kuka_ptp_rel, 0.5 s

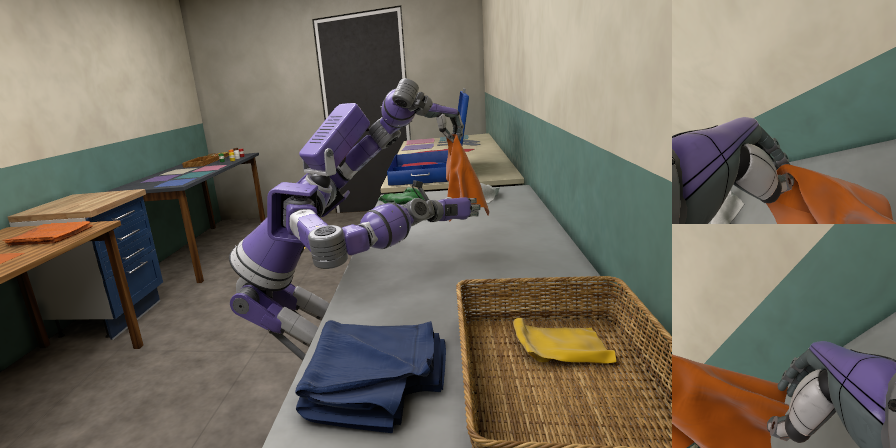R joints 117 65 -77 114 -121 17 -68, 609 -102 201, 21 96 -21, 98 -21 0, 35, tips 15 22 124, 21 72 125, 4 72 125, -13 72 121. L joints 162 4 -78 65 63 -111 74, 593 7 388, 23 9 -97, -87 -43 -25, 0, tips 17 -44 122, 21 -58 125, 4 -57 124, -12 -54 121. Torso joints 255. Base. Camera 561 -1602 608, -23 93 -28, 97 20 -12

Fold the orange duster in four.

R: GRIP(34.8)
L: GRIP(0.6)
